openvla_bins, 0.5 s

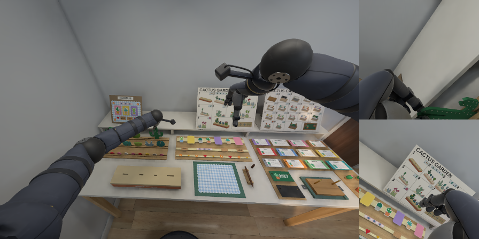R 184 -27 427, 0 75 66, 8 -66 75, 96, tips 15 -12 123, 21 106 124, 4 106 125, -13 107 122, -28 104 102. L -177 53 832, -34 70 63, 1 67 -74, 0, tips 15 -38 124, 16 -54 126, 6 -44 74, -10 -40 66, -21 -39 59. Base. Head 5 41. Camera 728, 0 -75 -66

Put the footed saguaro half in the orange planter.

128 128 128 128 128 128 255 128 128 128 128 128 128 128 128 128 128 128 128 128 128 128 126 106 102 128 128 128 0 128 125 127 129 130 127 128 128 125 128 129 125 129 127 126 128 128 128 128 128
